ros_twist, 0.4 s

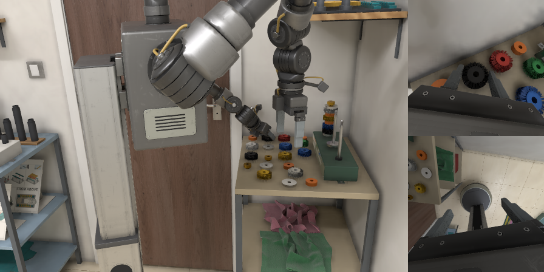R 377 -88 298, 0 0 -100, 0 -100 0, 110. L 584 609 21, 65 36 -67, 49 -87 0, 56. Base. Camera -36 -998 670, 18 92 -35, 98 -20 -4

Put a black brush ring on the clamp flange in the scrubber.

right_twist: {linear: {x: 0.000, y: 0.000, z: 0.000}, angular: {x: 0.00, y: 0.00, z: 0.00}}
right_gripper: {position: 0.110}
left_twist: {linear: {x: 0.002, y: -0.009, z: 0.039}, angular: {x: 0.00, y: 0.00, z: 0.00}}
left_gripper: {position: 0.047}
cmd_vel: {linear: {x: 0.000, y: 0.000}, angular: {z: 0.000}}
